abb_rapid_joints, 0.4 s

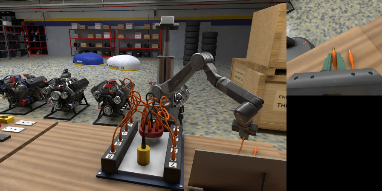R joints -47 59 50 34 85 64, 427 504 69, -53 25 -81, 41 91 1, 14. Torso joints 408. Base. Camera 1448 170 577, -93 -21 -29, -22 98 1
MoveAbsJ [-47.4,59.3,49.6,34.1,84.5,63.9], vmax, fine, tool0;
g_MoveTo 14.1;
Set_torso [408.3];
Set_base [0.0,0.0,0.0];

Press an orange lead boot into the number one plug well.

MoveAbsJ [-52.9,41.7,74.4,16.2,68.0,69.5], vmax, fine, tool0;
g_MoveTo 0.2;
